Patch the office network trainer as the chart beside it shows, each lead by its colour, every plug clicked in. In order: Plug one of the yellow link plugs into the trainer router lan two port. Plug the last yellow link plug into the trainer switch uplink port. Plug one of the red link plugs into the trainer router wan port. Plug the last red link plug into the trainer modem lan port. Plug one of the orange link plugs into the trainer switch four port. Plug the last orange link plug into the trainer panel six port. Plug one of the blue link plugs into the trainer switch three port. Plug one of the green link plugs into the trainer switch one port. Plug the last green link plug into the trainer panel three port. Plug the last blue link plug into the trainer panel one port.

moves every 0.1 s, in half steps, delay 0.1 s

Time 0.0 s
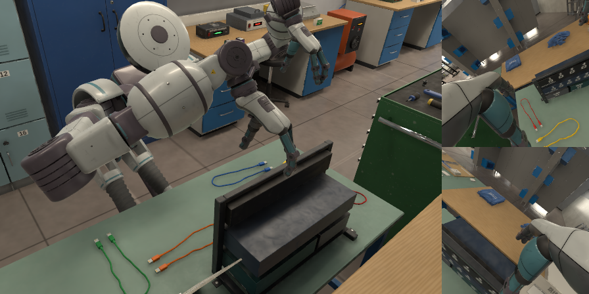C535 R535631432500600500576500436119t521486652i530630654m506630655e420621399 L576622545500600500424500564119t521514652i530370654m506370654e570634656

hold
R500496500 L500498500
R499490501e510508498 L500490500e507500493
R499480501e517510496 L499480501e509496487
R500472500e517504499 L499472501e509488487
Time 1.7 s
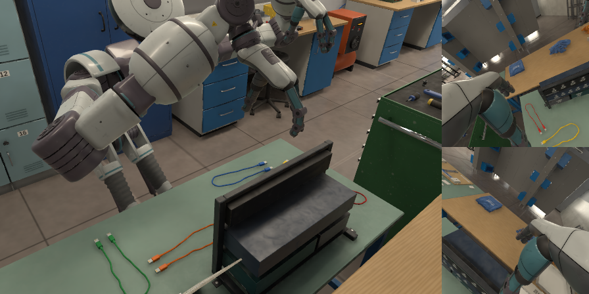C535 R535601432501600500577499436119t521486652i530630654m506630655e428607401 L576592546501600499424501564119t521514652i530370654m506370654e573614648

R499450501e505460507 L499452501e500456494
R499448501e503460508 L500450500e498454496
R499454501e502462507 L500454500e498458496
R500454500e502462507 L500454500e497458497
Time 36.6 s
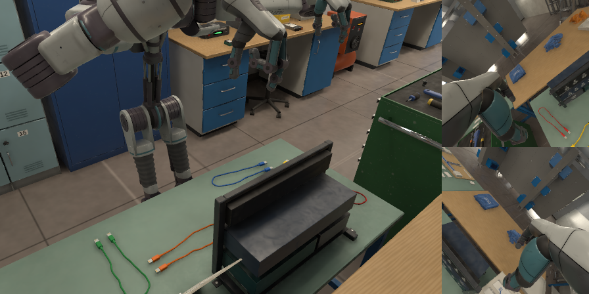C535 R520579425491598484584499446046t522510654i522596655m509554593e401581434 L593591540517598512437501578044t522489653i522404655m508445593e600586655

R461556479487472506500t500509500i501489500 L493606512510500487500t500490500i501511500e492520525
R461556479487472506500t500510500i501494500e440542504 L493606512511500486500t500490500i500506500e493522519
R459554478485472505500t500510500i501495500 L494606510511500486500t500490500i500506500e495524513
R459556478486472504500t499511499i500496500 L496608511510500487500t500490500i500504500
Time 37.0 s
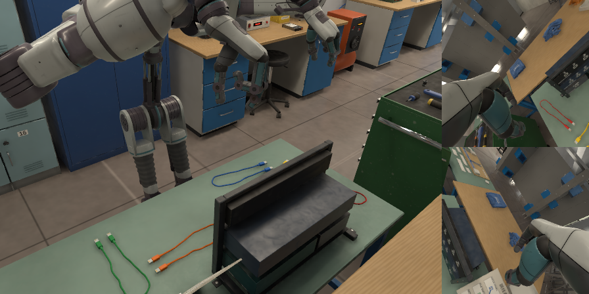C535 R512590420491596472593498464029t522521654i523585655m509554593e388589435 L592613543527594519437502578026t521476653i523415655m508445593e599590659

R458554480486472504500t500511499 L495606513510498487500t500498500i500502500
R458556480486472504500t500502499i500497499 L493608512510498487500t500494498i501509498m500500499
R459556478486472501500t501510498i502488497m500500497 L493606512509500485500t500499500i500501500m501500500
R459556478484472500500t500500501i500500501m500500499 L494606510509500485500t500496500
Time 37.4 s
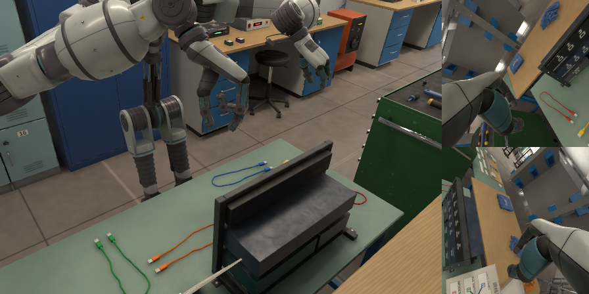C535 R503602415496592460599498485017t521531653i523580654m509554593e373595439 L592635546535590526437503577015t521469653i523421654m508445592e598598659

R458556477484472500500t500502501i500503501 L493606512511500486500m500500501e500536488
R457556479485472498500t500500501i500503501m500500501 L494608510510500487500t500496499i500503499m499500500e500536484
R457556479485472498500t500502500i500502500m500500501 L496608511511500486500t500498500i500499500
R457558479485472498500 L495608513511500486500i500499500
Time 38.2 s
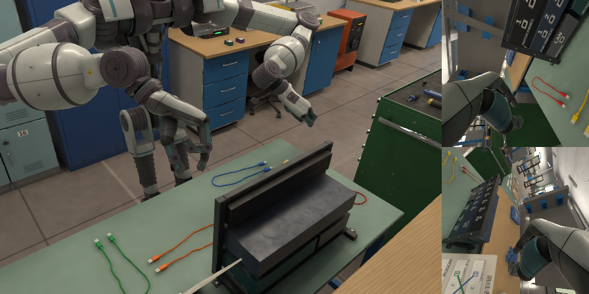C535 R487625406519580443596496526013t522535653i523581655m509554593e342600452 L591680551552576539437504577013t522465653i523419655m508445593e597617651

R456558476485472494500 L494606510509500485500
R459556476486472492500 L497606510511500486500
R459558476488472493500 L496610511510500487500
R459554476488474493500 L496608511510500487500
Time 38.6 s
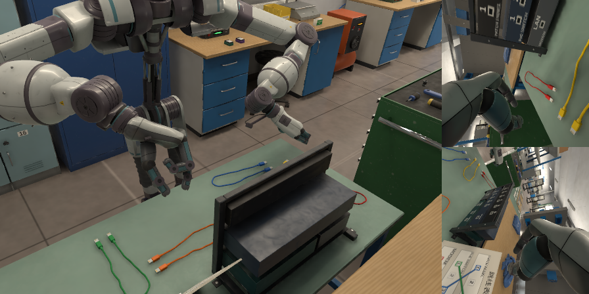C535 R479636401535572440589495546013t522535653i523581655m509554593e332599459 L590702554559567545437504577013t522465653i523419655m508445593e594629645

R464546479491476492500 L495602509510502487500
R469540482492480493500 L495596504507502488500
R476530486493484496500 L496576502504500493500
R483520490493490496500 L499552502
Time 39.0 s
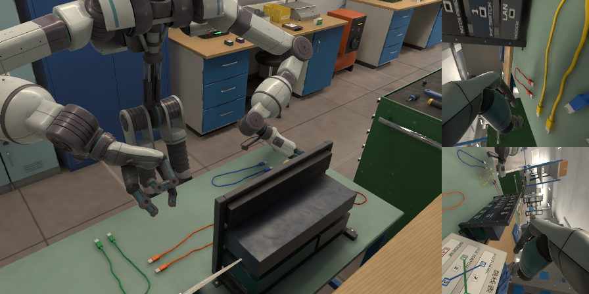C535 R472645397548566442580495560013t522535653i523581655m509554593e327599462 L589722555565559548437505578013t522465653i523419655m508445593e589641639

R493510496497494498500 L502526501
R498506499
hold
hold
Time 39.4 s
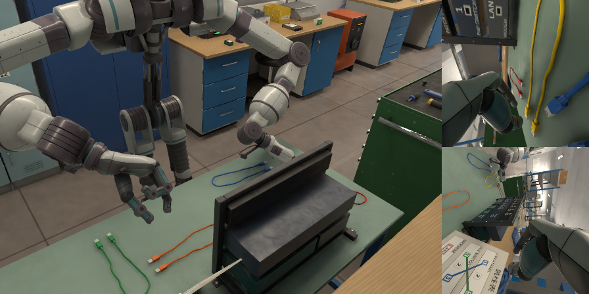C535 R471647396551564443577495563013t522535653i523581655m509554593e327599462 L590727555565559549437505578013t522465653i523419655m508445593e589643638

L501514498
L502530497500502500500
L502536497e495512488
L501534498e497510489
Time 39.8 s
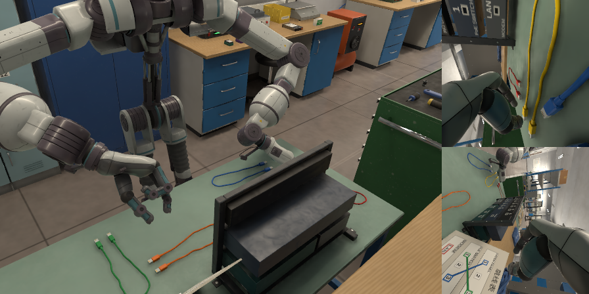C535 R471647396551564443578495563013t522535653i523581655m509554593e327599462 L590731555565559548438505578013t522465653i523419655m508445593e588645637

L501526498
L500518500
L499514502
Lt503500500
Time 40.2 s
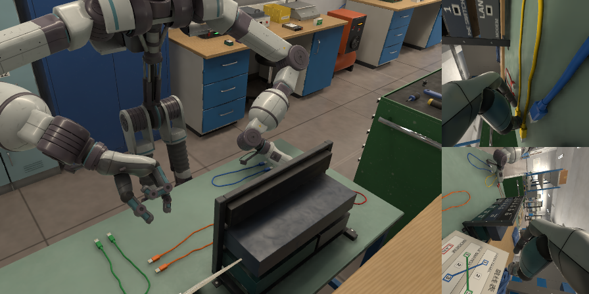C535 R470647396551564443577495563013t522535653i523581655m509554593e327599462 L590735555566558548438506578012t519465653i523419655m508445593e587646636

hold
Lt504501501
L502512501t504499501
L502508501t503496500i501504500
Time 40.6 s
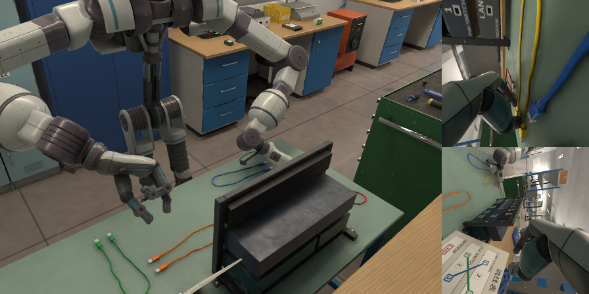C535 R470647396551565443577495563013t522535653i523581655m509554593e327599462 L590735555566558548438506578012t519465653i523419655m508445593e587646636

L502502501t503495500
Lt503494500
Lt502495500i501506500
Lt502495500
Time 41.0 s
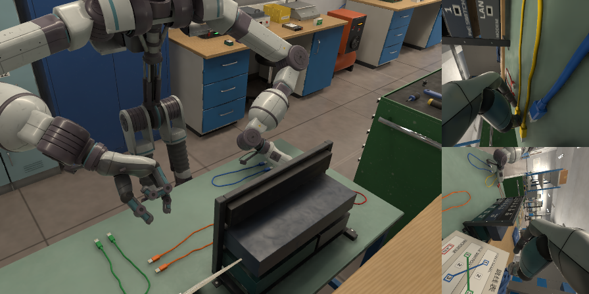C535 R471647396551565443578495563013t522535653i523581655m509554593e327599462 L590734554566558548438506578007t520461653i523420655m508446592e587646636

Lt502495500i501506500
Lt501495500i501508499
Lt501495500i501509499
Lt501495500i501509499
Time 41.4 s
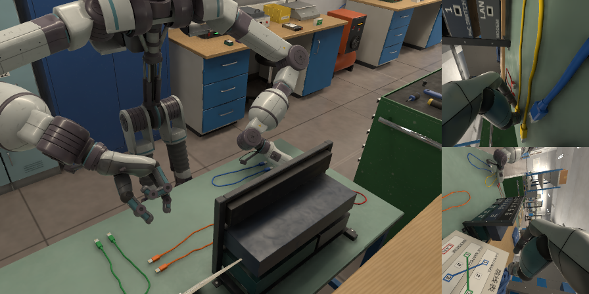C535 R470647396551564443578495563013t522535653i523581655m509554593e327599462 L590734554566558548438506578001t520456653i523423656m508446592e587646636

Lt501497499i501507498
Lt502491497i502513496m501500497
Lt502486495i503518494m501500496
Lt502485495i503519494
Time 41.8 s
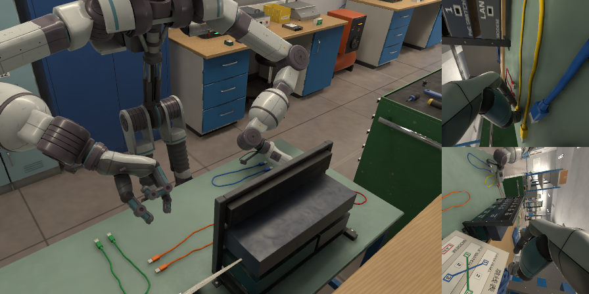C535 R471647396551564443578495563013t522535653i523581655m509554593e327599462 L590734554566558548438506578000t521454653i523424656m508445591e587646636

Lt502485495i503520494m500500496
L498502503m500500496
L498488503m500500496
L498470499501502503500m500500496
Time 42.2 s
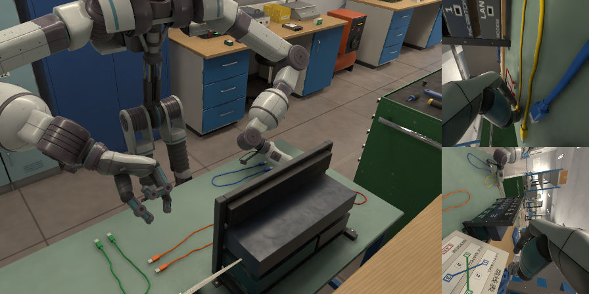C535 R471647396551564443578495563013t522535653i523581655m509554593e327599462 L590734555566558548438506578000t520454653i524426656m509445586e588645637

L487448483499510502500t503487496i503515495m500500496
L467442466500520500500t503491498i502510497m500500496e512476495
L446452447502528501500t502493498i501509497m500500496e511486478
L434468431502532501500t502490497i501510497m500499497e505500464
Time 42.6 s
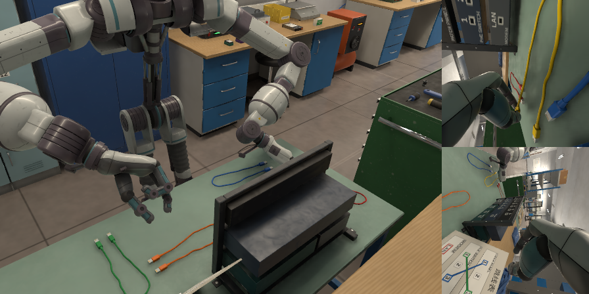C535 R471646396551564443577495563013t522535653i523581655m509554593e327599462 L585724550570559541446506584000t520456654i524427656m509445581e590641636

L428484425501534503500t502491497i501508497e500512456
L430488422499534502500t502489497i501509497e499514455
L429492423499534502500t503488496i502511496e496514451
L429494423499536502500t503486496i502513496e495512450
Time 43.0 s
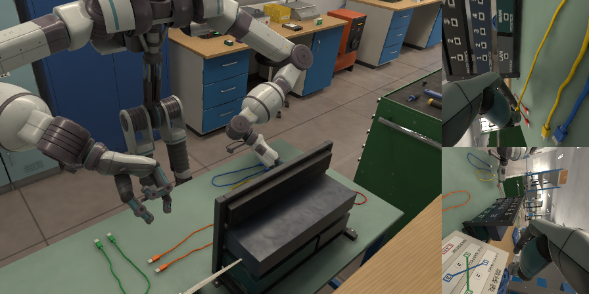C535 R471647395551564443578495563013t522535653i523581655m509554593e327599462 L571720533577560523468505595000t520456653i524426655m509444579e589644626

L431496424499536502500t503485495i502514495e495510450
L431498424499534502500t503484495i502516495e495508450
L429498423499534502500t503483495e494506448
L430498422499536502500e494504448
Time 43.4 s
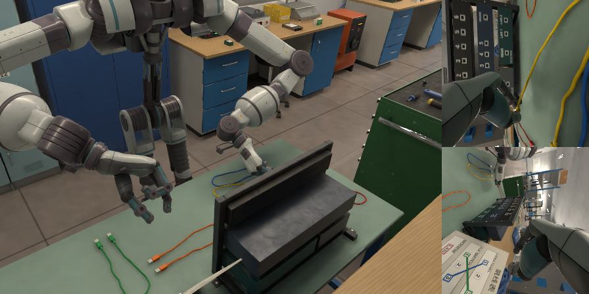C535 R471647396551564443578495563013t522535653i523581655m509554593e327599462 L556719516580560503492505600000t520455653i524427655m509444579e588646615

L431498424501536503500e494502448
L431498424501536503500e495500446
L432494423499536502500e493496445
L432498423501534503500e493494445
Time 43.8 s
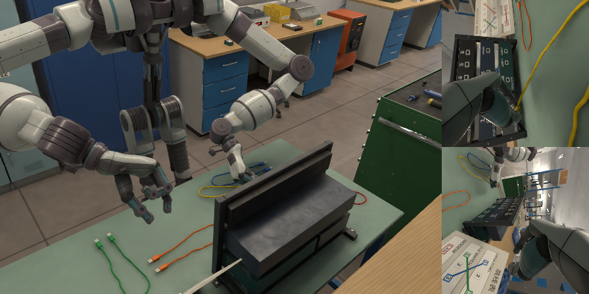C535 R471647396551564443578495563013t522535653i523581655m509554593e327599462 L541718499578560483518504598000t520455653i524426655m509444579e586646603

L434496424501534503500e493490445
L432498423501536503500e493488445
L432498423500536504500e492488442
L435496422500536504500e492484439
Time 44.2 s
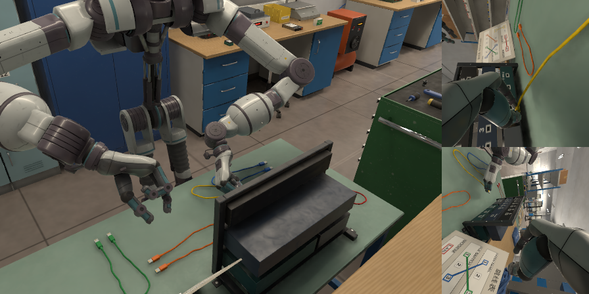C535 R471647396551564443578495563013t522535653i523581655m509554593e327599462 L527717482572560465541504591000t520455653i524426655m509444579e584645590

L437496421501536503500e490482438
L440498418501536503500e488478437
L445500412501534503500e485474435
L456502409501534503500e487472436
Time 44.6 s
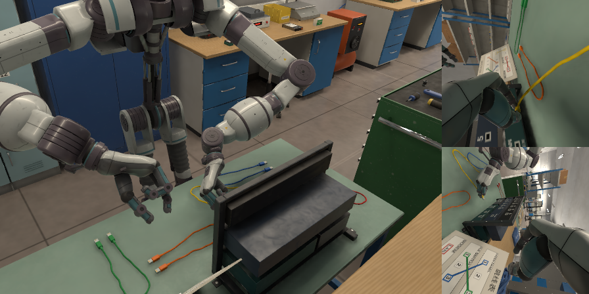C535 R471647396551564443578495563013t522535653i523581655m509554593e327599462 L513716464560561448563504578000t520455653i524426655m509444579e581641576

L479508411501530503500e489470447
L501514419502524504500
L520512440501514503500
L522510462
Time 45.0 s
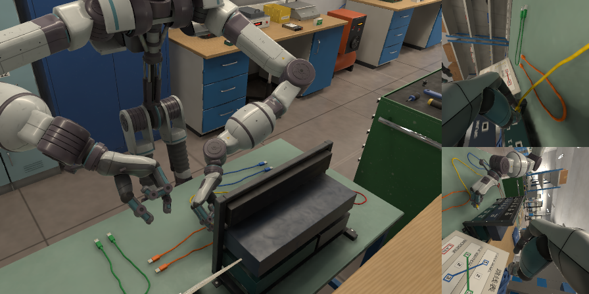C535 R471647395551564443578495563013t522535653i523581655m509554593e327599462 L508718446549561438576504565000t520455653i524426655m509444579e579636566

L516510484501502503500
Lt504488496i502512496
Lt504492498i501508498
hold
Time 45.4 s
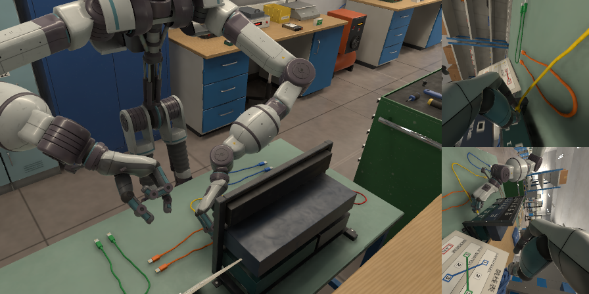C535 R471647396551564443578495563013t522535653i523581655m509554593e327599462 L511719443548562438577505563000t520455653i524426655m509444579e579636566

hold
hold
L503498499
L504496498497500501500
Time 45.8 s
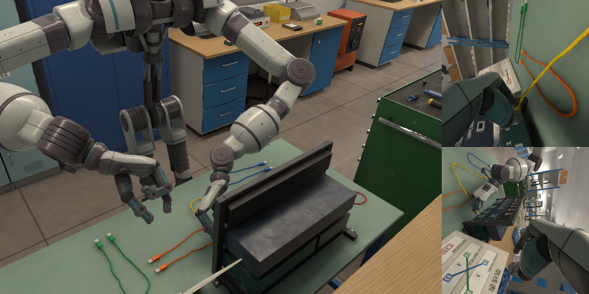C535 R471647396551564443578495563013t522535653i523581655m509554593e327599462 L511719443547562438577505563000t522456654i524426656m509444579e579636566

L505496496
L504498498499500502500
L505496496498500503500
L505496496
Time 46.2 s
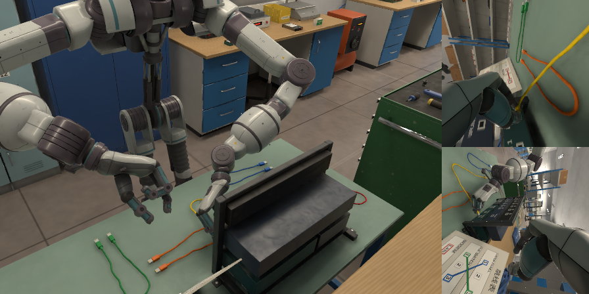C535 R471647396551564443577495563013t522535653i523581655m509554593e327599462 L512718442547562437577506563000t522456654i524426656m509444579e579636568

L504496498497500501500
L505494496497500501500
L505500496
L506500494
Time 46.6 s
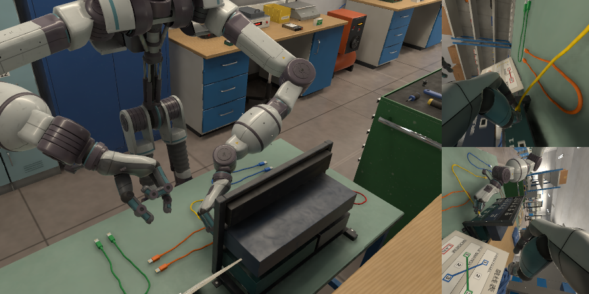C535 R471647396551564443578495563013t522535653i523581655m509554593e327599462 L513717441546561436577508563000t522456654i524426656m509444579e579637569

L504500493
L504500493
Lt501490497
L503500499
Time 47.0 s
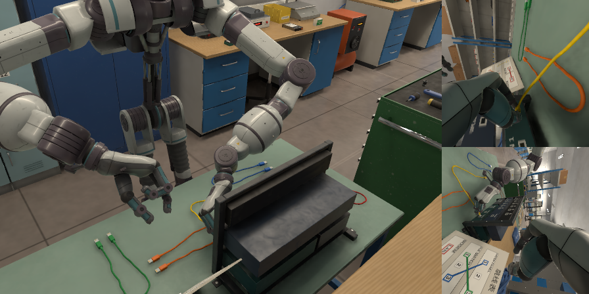C535 R471647396551564443578495563013t522535653i523581655m509554593e327599462 L514718440546561436577508563000t522456654i524426656m509444579e579637568

hold
hold
L502500497t502489497i501510497m500500501e500494496
L503500495t502485495i502514495e501494494
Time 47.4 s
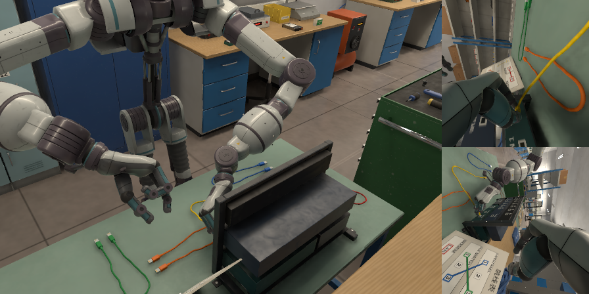C535 R471647396551564443578495563013t522535653i523581655m509554593e327599462 L514717440546561436577508563000t521455653i524426656m509444579e579637568

L506500494t503482494i503518494e500496496
L507502492t503479492i503520493
L509500489t504476491i504523492m500500499
L512502488t504474490i505526490
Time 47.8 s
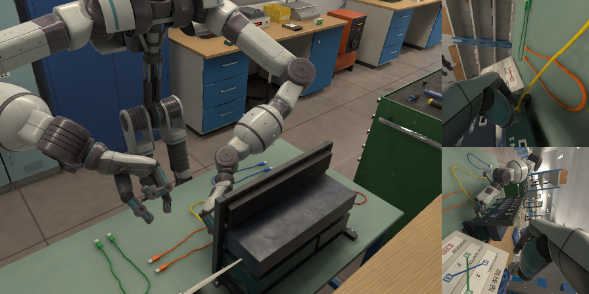C535 R471647396551564443578495563013t522535653i523581655m509554593e327599462 L514717439546561436577508563000t521454653i524426655m509444579e579636567

L513502487t504471488i505528488
L514502485t503470487i504530487
L515504483t502471488
L516504481
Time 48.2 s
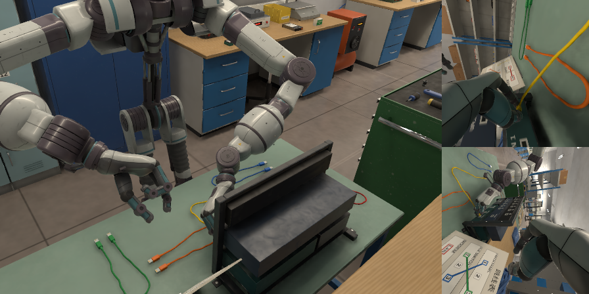C535 R470646396551564443577495563013t522535653i523581655m509554593e327599462 L515717438546562436577509563000t524454653i528427656m509444579e579636567

L517504482
hold
hold
L518504481
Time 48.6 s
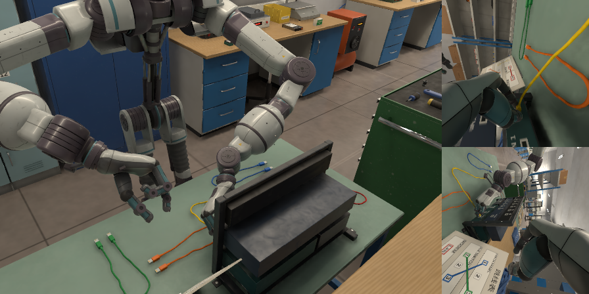C535 R470646396551564443578495563013t522535653i523581655m509554593e327599462 L515717438545562436577508563000t524454653i527427655m509444579e579635567

L520504477
hold
hold
L512504488
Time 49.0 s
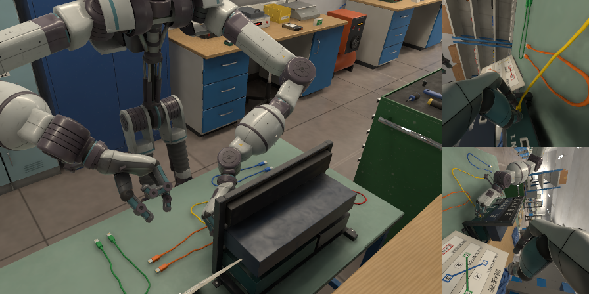C535 R470646396551564443577495563013t522535653i523581655m509554593e327599462 L516717437545562436577508563000t524455653i527427655m509444579e579635566

L506504494
L503504499
L498504503
L498502503
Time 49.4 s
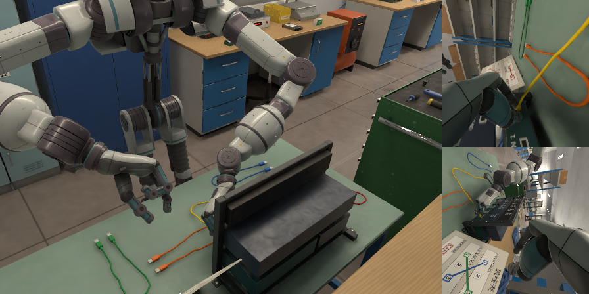C535 R471647395551564443577495563013t522535653i523581655m509554593e327599462 L516717438546561436577508563000t522454653i527427655m509444579e579636567

hold
hold
hold
L497500501
R504504509500498500500 Lt502485495i501516494
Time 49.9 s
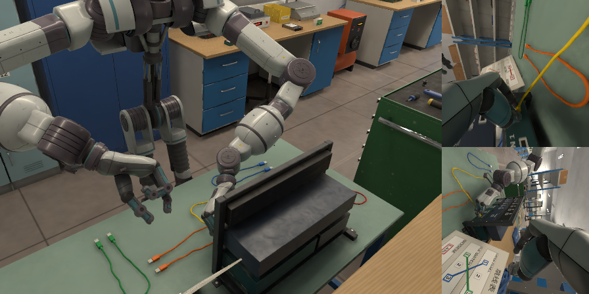C535 R471647396551564443578495563013t522535653i523581655m509554593e327599462 L516717438546561436577508563000t521454653i526427655m509444579e579637568

R512512523498492499500 Lt501500500i500500501
R523524544498484499500 Lt500501500i500499500
R533534562501478498500e511514493 L500500500
R541540573501474498500 L494494506t500500499i500500499e504492498
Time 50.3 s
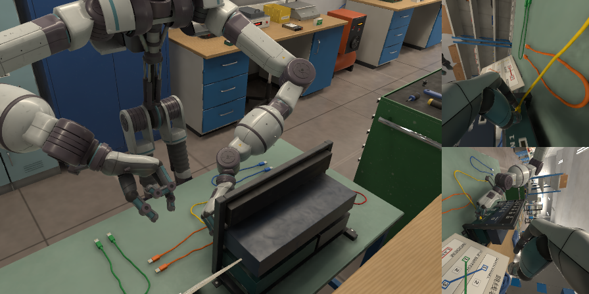C535 R474651402555564446572495569013t522535653i523581655m509554593e328601462 L515717438546561436577508563002t521457654i526426656m509444579e579637567

R545542580498472499500 L483484520i500499500e508488502
R546546583498470499500 L476470541t501504500i500495500m500500501e517486515
R546546583501470498500 L476460565t501508500i498492499m500501506e525480529
R546546583501470498500 L492450577i498494499m500502509e536470545
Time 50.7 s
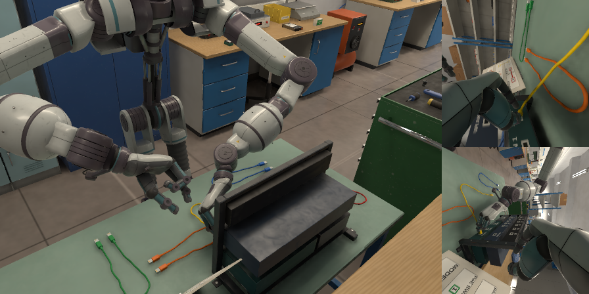C535 R484660419566563458557495582013t522535653i523581655m509554593e334608459 L512713444546561436577508563005t521459653i526423656m509444579e582634570

R546544583498472499500 L518442580i498497500m500502509e545460561
R546546583500472500500 L542446583m500500507e551454574
R549548582500470500500 L558450579502500501500i499501500m500499505
R549548582501470498500 L568452573
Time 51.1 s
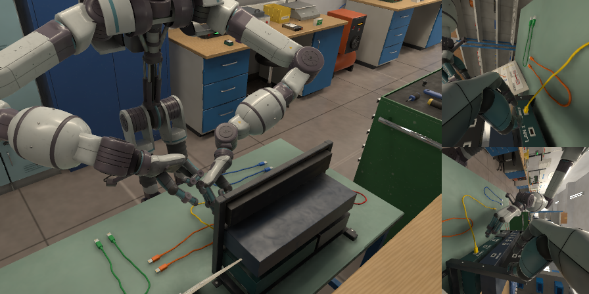C535 R494669437573562473539495592013t522535653i523581655m509554593e342618456 L516702461546561436577508563012t522465653i524418655m509446590e592625585

R547546581501470498500 L573452569m499500502e543444593
R547546581500470500500 L573454569e537440594
R547546581500472500500 L574454567503500499500m500500501
R547546581500472500500e562548490 L577456566
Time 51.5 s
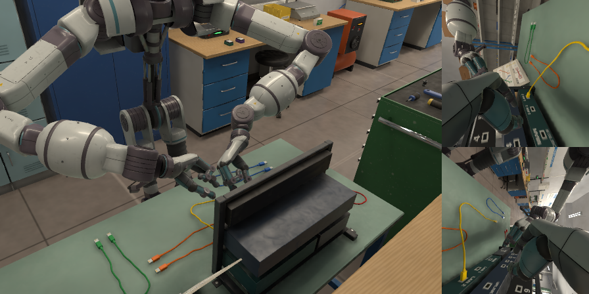C535 R504679455578561489518495598013t522535653i523581655m509554593e353629454 L530692476546562436577508563012t522465653i523419655m508446592e600613605

R547546581501470498500e565546492 L580456566
R549546582501470498500e571548493 L582456562
R549546582500472500500e574548497 L584454559
R549548582500472500500e577548499 L585458557
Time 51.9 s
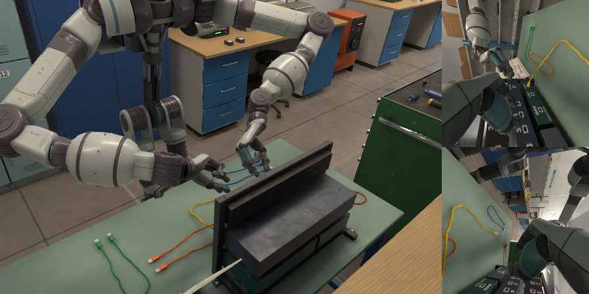C535 R515689473580560506496494600013t522535653i523581655m509554593e367639453 L547683489546562436577507563012t522465653i523419655m509446593e604602627

R550546581500472500500e581546501 L589454553
R550544581500470500500e585544506 L590454549502500501500
R549546582500470500500e587542510 L592456545
R547544577501472498500e584538511 L591458538503500499500
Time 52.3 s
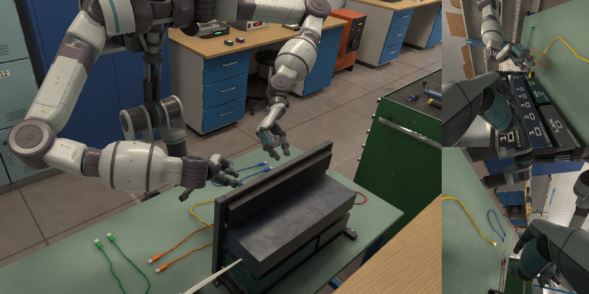C535 R525699491577560523475495597013t522535653i523581655m509554593e385649454 L565674500545562436578507563012t522465653i523419655m509446593e602590647

R542546574500474500500 L587464533
R541544568500476500500 L583464528
R539540560500478500500 L580464526502498501500
R535544558500480500500e572526519 L576468524
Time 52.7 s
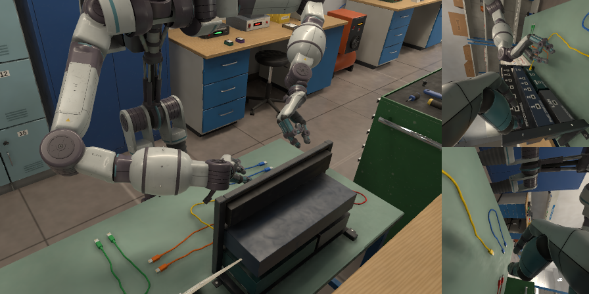C535 R534708507572559537457494590013t522535653i523581655m509554593e402656458 L582666507545563437578507562012t522465653i523419655m509446593e599579657

R528540547500482500500e560518517 L565472520
R518528529500488500500 L544480512
R508520514500492500500 L528488507
R506518510 L520492505
